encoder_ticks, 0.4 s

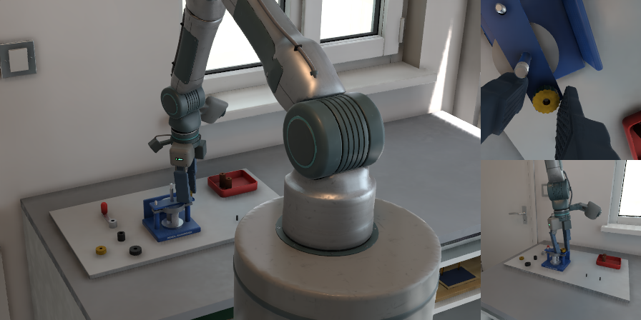R joints -1 56 98 -16 20 145, 619 -8 106, 11 -9 -99, 77 -63 15, 32. Torso joints 370. Base. Camera -915 680 977, 80 -43 -43, -47 -88 1
2031,2681,3167,1866,2277,3702,32,370,0,0,2048

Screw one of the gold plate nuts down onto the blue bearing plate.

2050,2677,3177,2069,2243,3000,32,370,0,0,2048
